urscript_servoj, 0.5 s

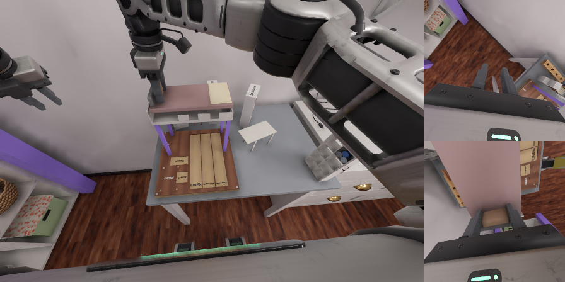R joints 100 -14 -93 44 -78 91 148, 500 113 286, 0 6 -100, -100 1 0, 52. L joints 87 72 -77 98 -106 89 54, 486 433 280, 29 17 -94, 50 -87 0, 29. Torso joints 454. Base. Head -5 53. Camera 114 -6 538, 60 -5 -80, -9 -100 0
servoj([1.7384, -0.2428, -1.6156, 0.7615, -1.3625, 1.5837, 2.5839]) # right
rq_move(135) # right
servoj([1.5122, 1.2609, -1.3390, 1.7036, -1.8510, 1.5468, 0.9409]) # left
rq_move(187) # left
set_torso([0.454])
set_base([0.000, 0.000, 0.0000])
set_head([-0.0882, 0.9262])

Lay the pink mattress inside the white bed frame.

servoj([1.7268, -0.2637, -1.6245, 0.7434, -1.3688, 1.5768, 2.5842]) # right
rq_move(158) # right
servoj([1.5122, 1.2615, -1.3389, 1.7048, -1.8510, 1.5469, 0.9415]) # left
set_base([0.000, 0.000, -0.0003])
set_head([-0.0864, 0.9254])
